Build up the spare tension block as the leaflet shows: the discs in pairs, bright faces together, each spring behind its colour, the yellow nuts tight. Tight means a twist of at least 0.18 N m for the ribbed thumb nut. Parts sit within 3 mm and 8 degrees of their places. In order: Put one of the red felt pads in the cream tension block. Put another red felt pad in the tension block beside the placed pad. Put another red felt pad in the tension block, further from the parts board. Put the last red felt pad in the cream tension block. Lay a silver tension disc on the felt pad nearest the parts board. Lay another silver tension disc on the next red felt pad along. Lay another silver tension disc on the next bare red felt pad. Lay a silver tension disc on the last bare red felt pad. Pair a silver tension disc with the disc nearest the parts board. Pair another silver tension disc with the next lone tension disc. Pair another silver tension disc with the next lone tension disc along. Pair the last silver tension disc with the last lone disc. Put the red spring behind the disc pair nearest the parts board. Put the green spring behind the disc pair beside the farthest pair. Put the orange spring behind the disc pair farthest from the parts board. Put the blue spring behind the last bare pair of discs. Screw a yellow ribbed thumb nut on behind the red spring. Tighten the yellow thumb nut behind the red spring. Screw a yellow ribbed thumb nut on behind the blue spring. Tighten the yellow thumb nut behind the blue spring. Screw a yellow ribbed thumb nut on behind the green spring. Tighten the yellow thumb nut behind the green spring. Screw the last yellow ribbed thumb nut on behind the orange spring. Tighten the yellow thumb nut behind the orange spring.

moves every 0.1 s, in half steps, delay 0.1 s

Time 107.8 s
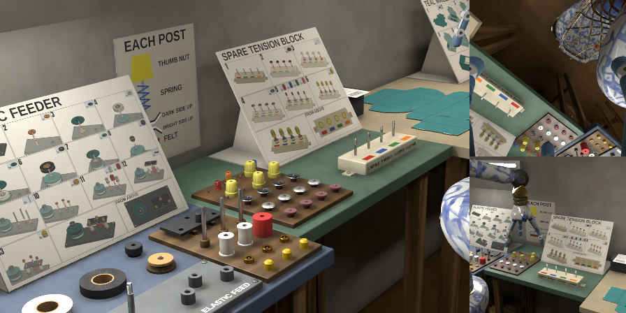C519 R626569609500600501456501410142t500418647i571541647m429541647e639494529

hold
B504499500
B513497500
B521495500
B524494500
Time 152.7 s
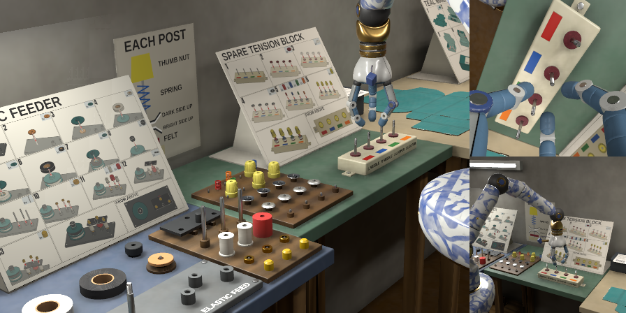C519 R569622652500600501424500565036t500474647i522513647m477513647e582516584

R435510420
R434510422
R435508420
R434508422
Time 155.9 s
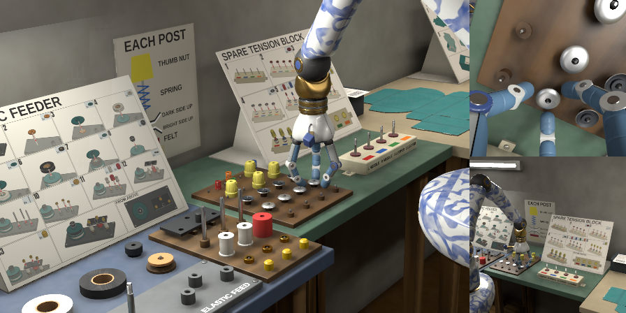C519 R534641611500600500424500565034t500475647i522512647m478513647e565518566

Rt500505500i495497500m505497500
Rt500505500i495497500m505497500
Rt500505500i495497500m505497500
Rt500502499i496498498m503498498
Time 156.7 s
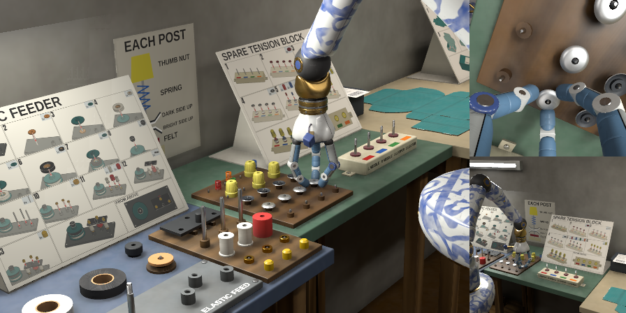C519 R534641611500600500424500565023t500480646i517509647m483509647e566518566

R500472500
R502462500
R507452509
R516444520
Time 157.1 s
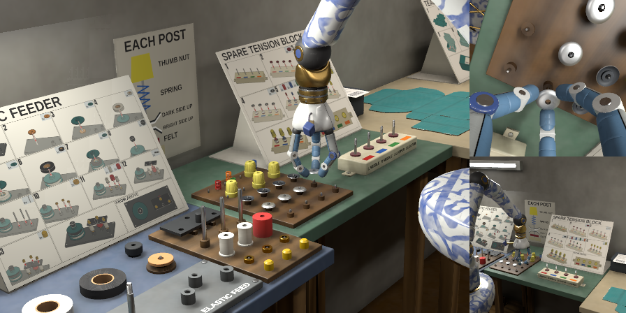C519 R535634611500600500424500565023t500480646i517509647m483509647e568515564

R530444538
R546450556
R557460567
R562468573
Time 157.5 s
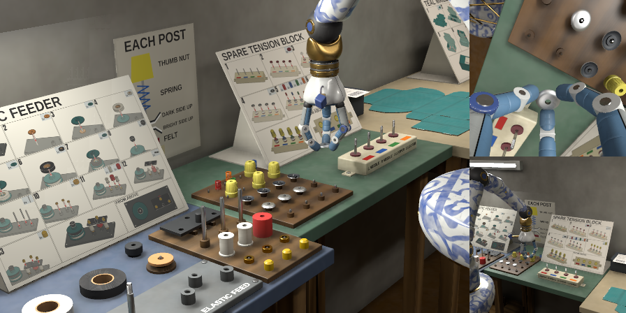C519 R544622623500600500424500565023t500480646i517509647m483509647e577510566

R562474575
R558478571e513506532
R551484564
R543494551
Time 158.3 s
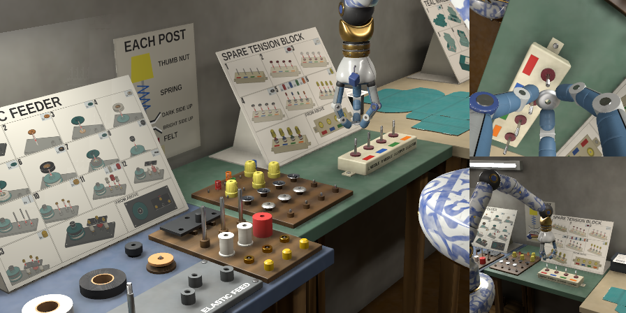C519 R561620643500600500424500565023t500480646i517509647m483509647e581513578

hold
R500502498
hold
hold
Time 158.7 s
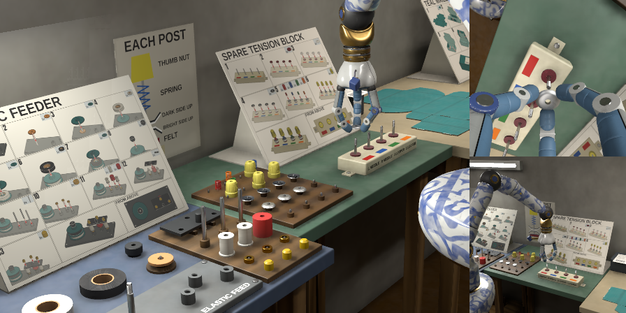C519 R562622644500600500424500565023t500480646i517509647m483509647e580513579

R498502500
R498506500
R498512498
R498516498
R500518500
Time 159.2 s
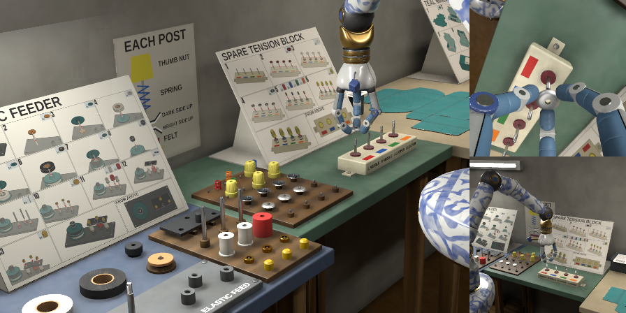C519 R561624643500600500424500565023t500480646i517509647m483509647e579514579

R500518502
R500516500
R500512500
R502510500
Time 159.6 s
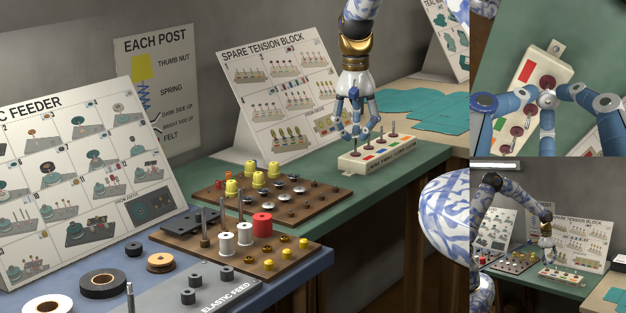C519 R561627643500600500424500565023t500480646i517509647m483509647e578516581

R502510500
R500512500
R500516500
R500520500
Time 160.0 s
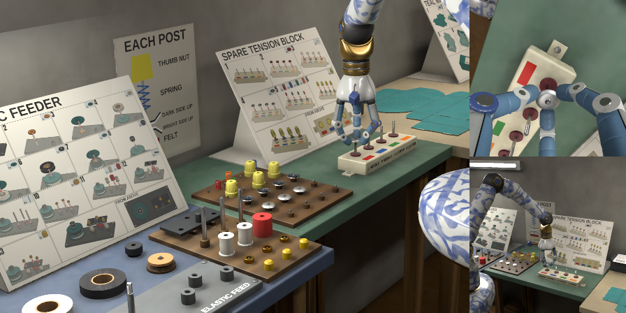C519 R561630643500600500424500565023t500480646i517509647m483509647e578517582

R500520500
R500520500
R500518500
R500514500
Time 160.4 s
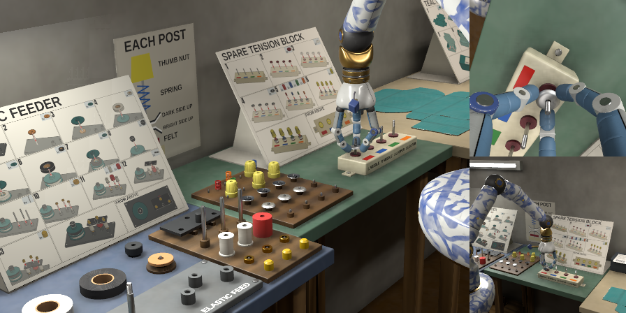C519 R561635643500600500424500565023t500480646i517509647m483509647e577519584

R500508500
hold
hold
Rt500502500i497498499m503499499
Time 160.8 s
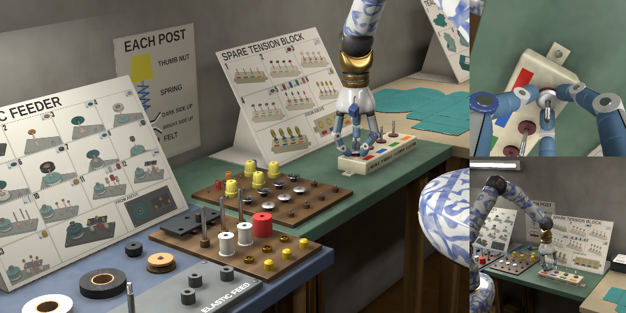C519 R561636643500600500424500565023t500480646i517509647m483509647e576520584

R500498498t500501500i499500500m501500500
R500494498t500499500i501501500m499500500
R500488500t500498500i501501500m498501500
R500480500t500497500i502501500
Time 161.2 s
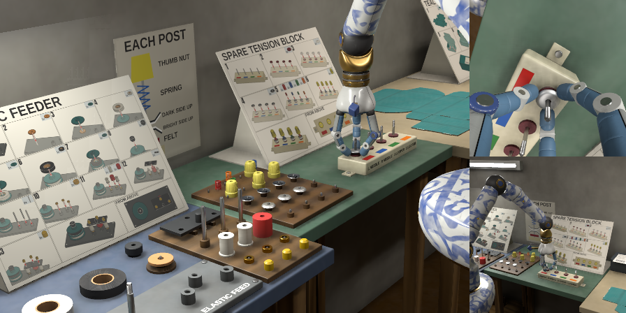C519 R561635643500600500424500565026t500479647i518510647m482510647e577519584

R500472500t500497500i503501500m498502500
R500462500t500497500i505503500m496503500
R498456498
R487454487t500498500
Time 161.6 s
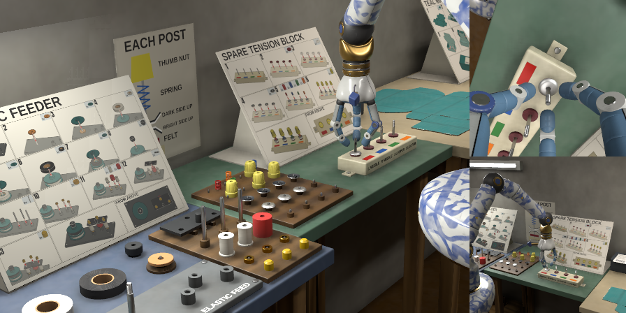C519 R561627643500600500424500565034t500475647i522512647m479512647e579515580

R477460471
R461476455
R450494442
R442506429e479494457
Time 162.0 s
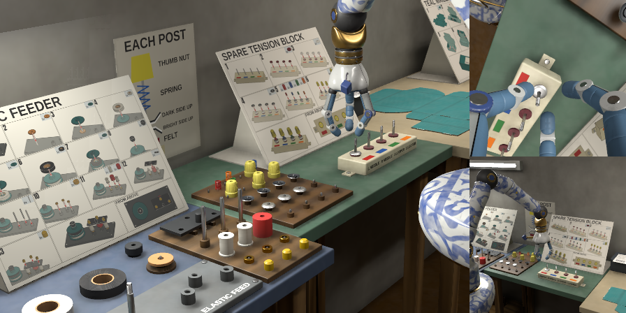C519 R553621634500600500424500565036t500474647i523513647m477513647e579511573

R436512422e475496455
R433514420e477498457
R434514422e478502459
R438514425
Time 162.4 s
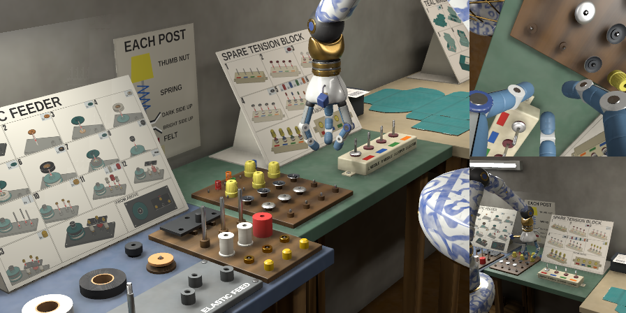C519 R539624617500600500424500565036t500474647i523513647m477513647e573511563

R442514429
R450516440
R459520451
R473528469
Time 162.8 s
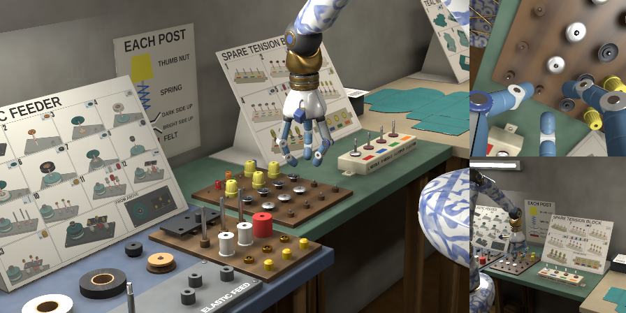C519 R528628603500600500424500565036t500474647i523513647m477513647e569513557

R486532484
R496526496
R500516498
R500508500
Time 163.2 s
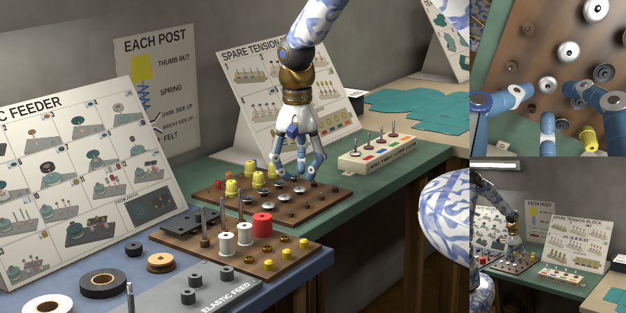C519 R526634601500600500424500565036t500474647i523513647m477513647e566515557

hold
hold
hold
R502504498
R502510498
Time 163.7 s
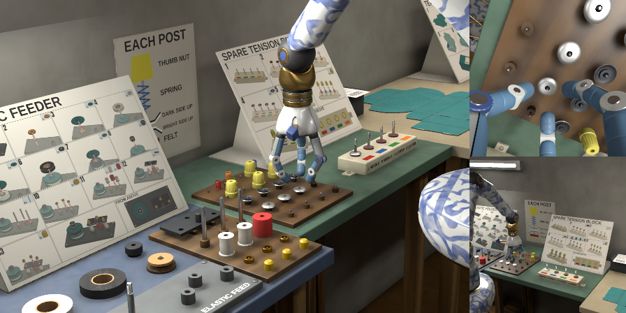C519 R526635601500600500424500565036t500474647i523513647m477513647e566516558

R500518500
R500522500
R500522500
R502520500
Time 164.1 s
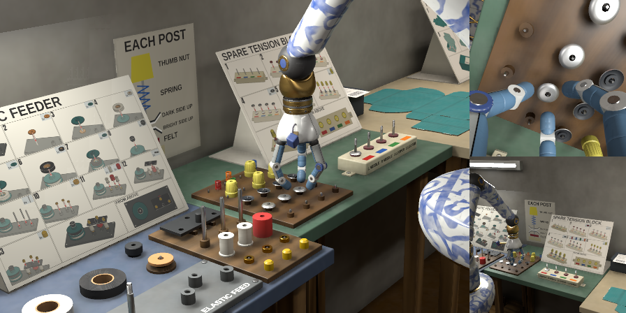C519 R526639601500600500424500565036t500474647i523513647m477513647e564518559

R500514500
R500508500
hold
hold
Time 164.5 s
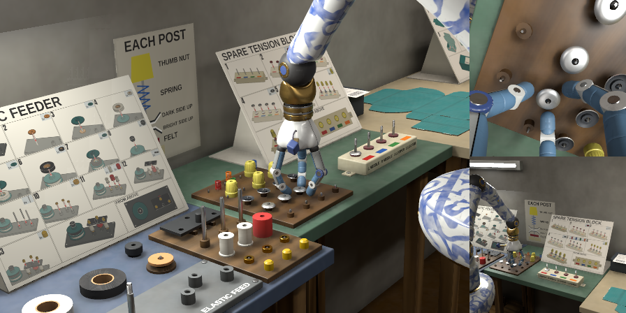C519 R526641601500600500424500565036t500474647i523513647m477513647e563519559

hold
Rt500505500i494497500m505497500
hold
Rt500505500i494497499m505497500
Rt500505500i494497499m505497500
Rt500505500i494497500m505497500
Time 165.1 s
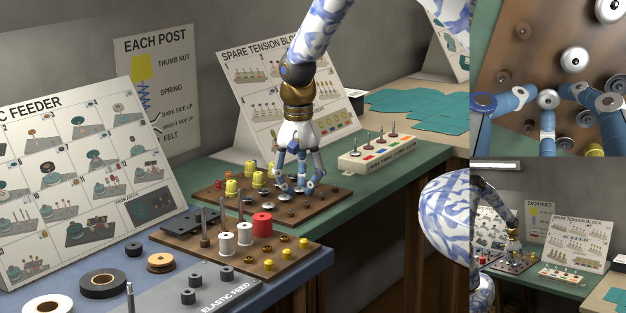C519 R526641601500600500424500565026t500479647i518510647m482510647e563519559

Rt500501499i498499499m502499499
Rt500504498i495497497m506497497
Ri494496496m507496496
R500496500
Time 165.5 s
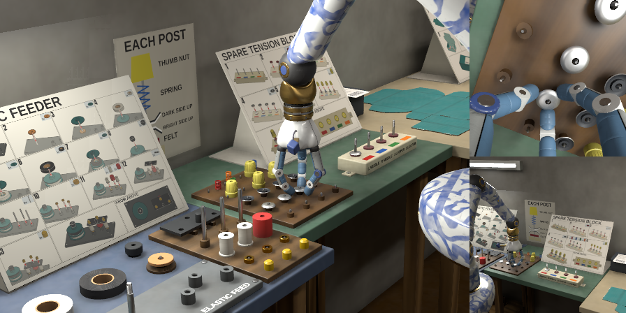C519 R526641601500600500424500565023t500480647i517510647m483509647e563519559

R500490500m506497497
R500478500
R500466500
R505454507
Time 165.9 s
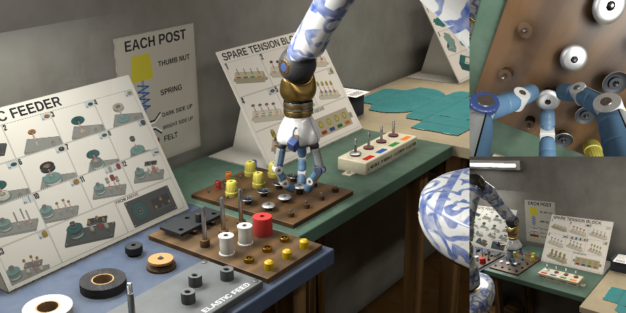C519 R526638601500600500424500565023t500480647i517509647m483509647e565516558

R514444516
R528446533
R542454553
R555464569
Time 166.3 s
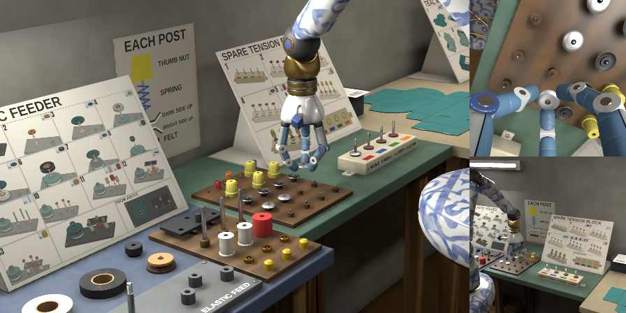C519 R531626606500600500424500565023t500480647i517509647m483509647e572511559

R564474578
R569482582e518498534
R571484584
R571482584
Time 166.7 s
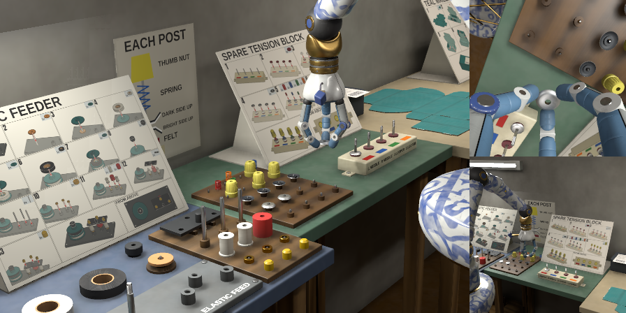C519 R545621623500600500424500565023t500480647i517509647m483509646e577510567

R571482582
R567484582
R564484576
R559488569
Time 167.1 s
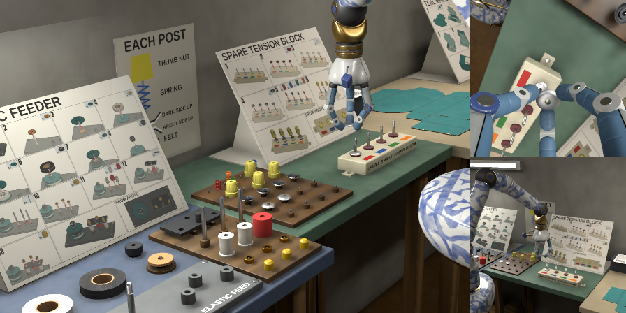C519 R560617642500600500424500565023t500480647i517509647m483509646e582512577

R552494560
R539506547
R525520531
R512526515
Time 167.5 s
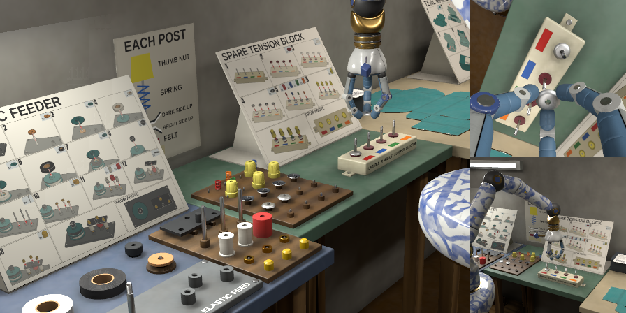C519 R570617653500600500424500565023t500480647i517509647m483509646e583515585

R504522504
R500514500
hold
hold
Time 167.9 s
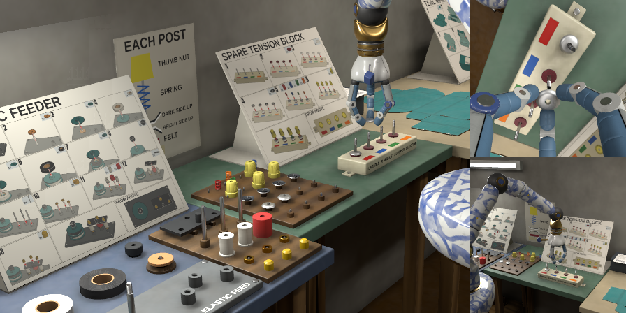C519 R571621655500600500424500565023t500480647i517509647m483509646e583517586

R500500500
hold
R500502500
R498504498t500505498i494498497m505498498
R498508498
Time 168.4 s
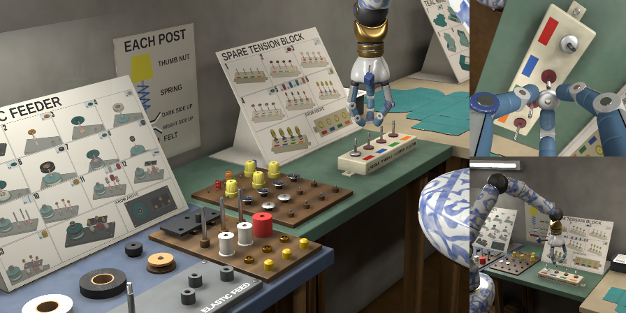C519 R571622655500600500424500565023t500480647i517509647m483509647e583517586

R500514500
R500518500
R500520500
R500518500
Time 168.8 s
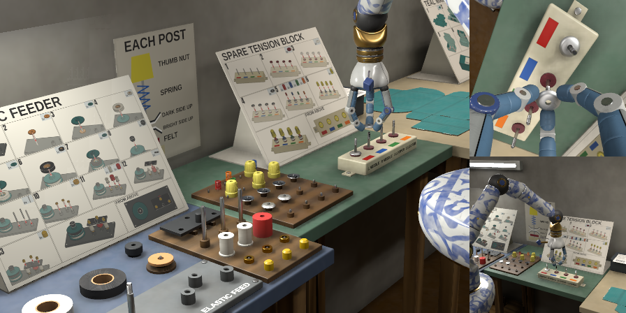C519 R570626655500600500424500565023t500481646i517510646m483510647e582518588

R500514500
R500510500
R500508500
R500510500
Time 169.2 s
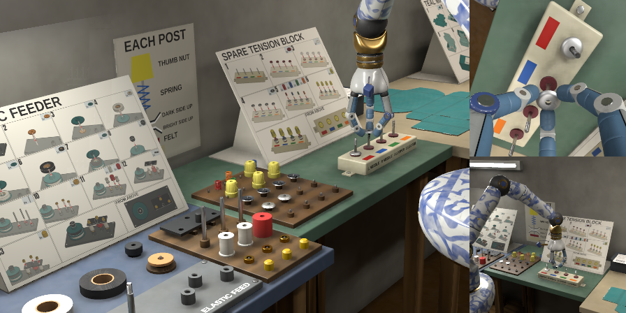C519 R571628655500600500424500565023t500481646i517510646m483510647e581519589

R500516498
R500518500e489510505
R500518500
R498520500
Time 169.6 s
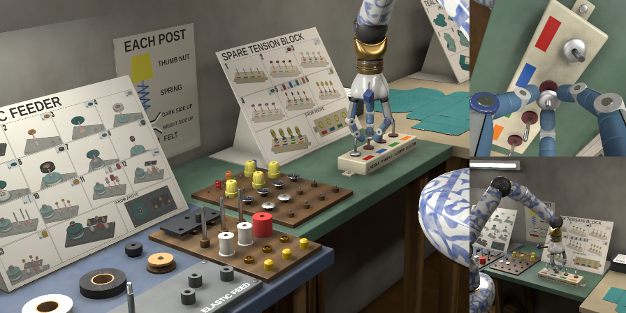C519 R570632655500600500424500565023t500481646i517510646m483510647e580521590

R500520500
R500516500
R500512500
hold
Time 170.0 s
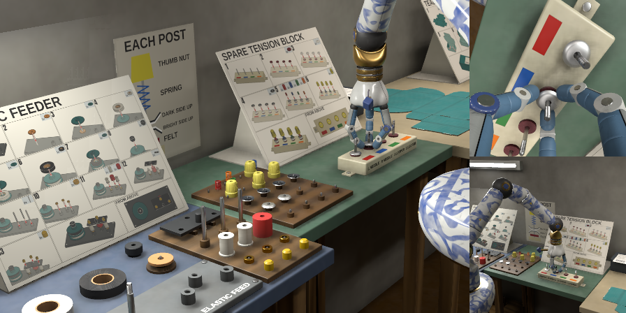C519 R570636655500600500424500565023t500481646i517510646m483510647e579523591

hold
hold
Rt500502499i497498499m503499499
R500498500t500499500i499500500m501500500
R500494500i501501500m499501500
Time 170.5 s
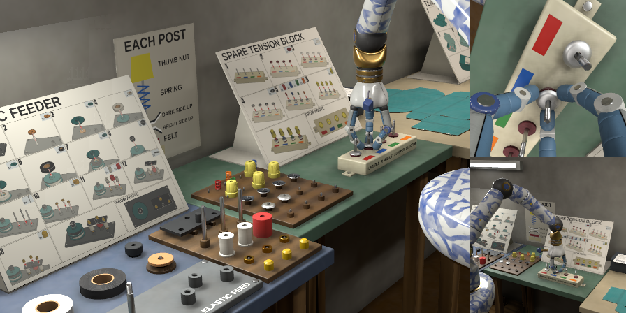C519 R570636655500600500424500565024t500480646i517510647m483510647e579523591

R500488500t500498500i501501500m499501500
R500478500t500498500i502501500m498501500
R500468500t500497500i503501500m497501500
R500458500t500496500i504502500m496502500
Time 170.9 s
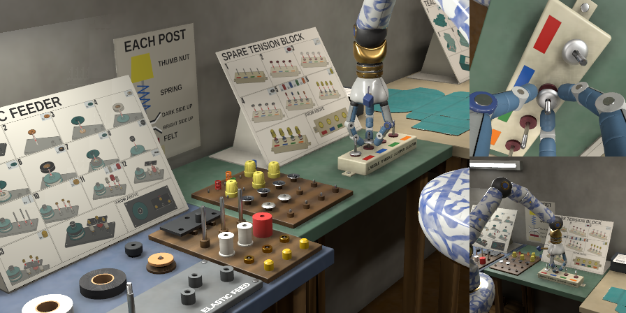C519 R570632655500600500424500565027t500478647i519511647m481511647e580522590

R498454496
R488454485m498502500
R472460467t500499500
R455476449
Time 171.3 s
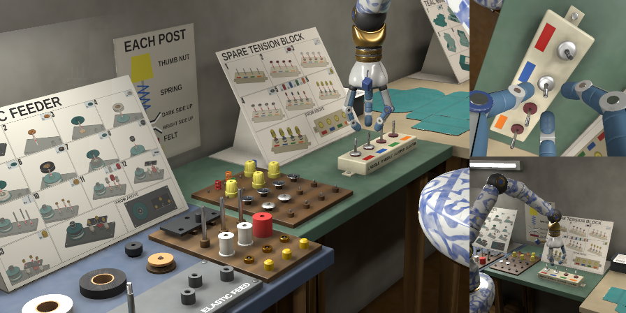C519 R567622651500600500424500565035t500474647i522513647m478513647e581515584

R447494436
R440504427
R435508420
R431508418
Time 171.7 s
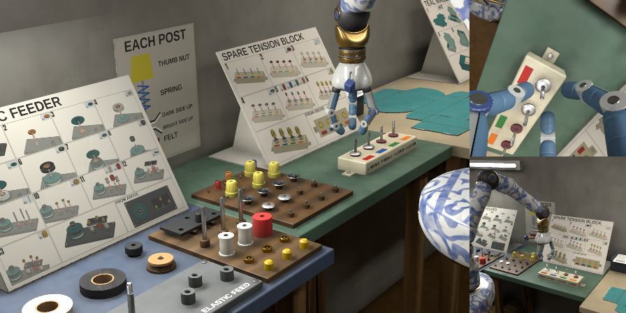C519 R556622638500600500424500565036t500474647i522513647m478513647e579512576

R431510418e477496451
R431510418e475498451
R429510416
R429508416
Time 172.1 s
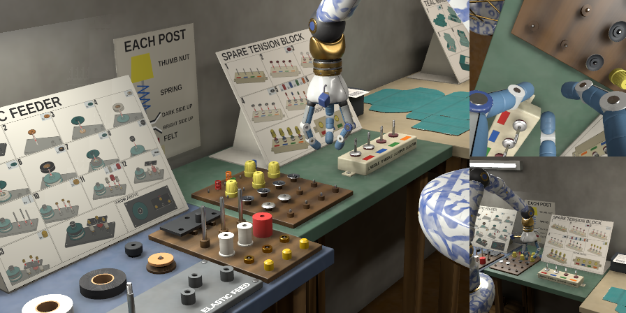C519 R539624617500600500424500565036t500474647i522513647m478513647e573511563

R431510418
R434510422
R438510427
R447512438
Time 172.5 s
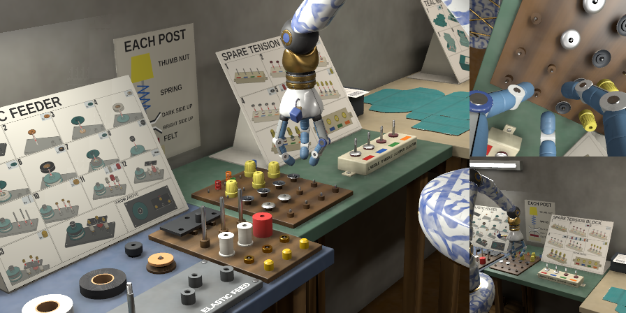C519 R525626599500600500424500565036t500474647i522513647m478513647e569512554

R457518449
R472526465
R484530480
R493526493
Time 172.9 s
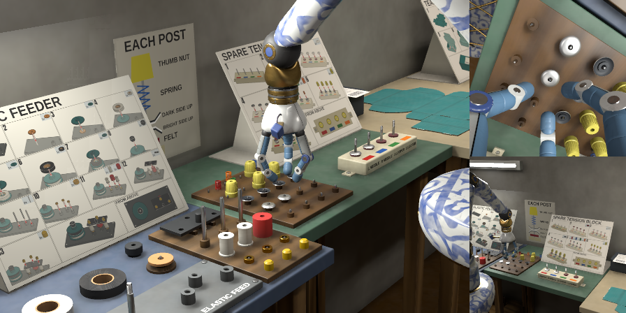C519 R518632591500600500424500565036t500474647i522513647m478513647e564515551

R498518498
R500510500
hold
hold
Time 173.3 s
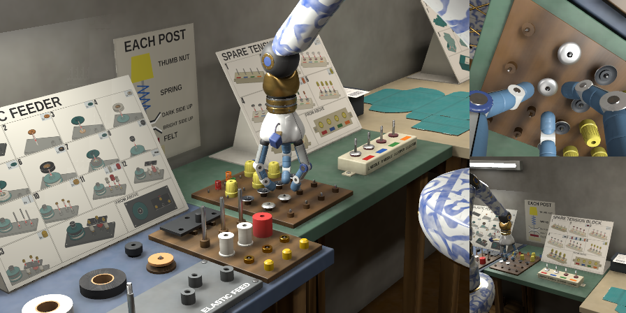C519 R517634591500600500424500565036t500474647i522513647m478513647e563517552

hold
R502502500
R502508500
R502518500
R502524500
R500524500
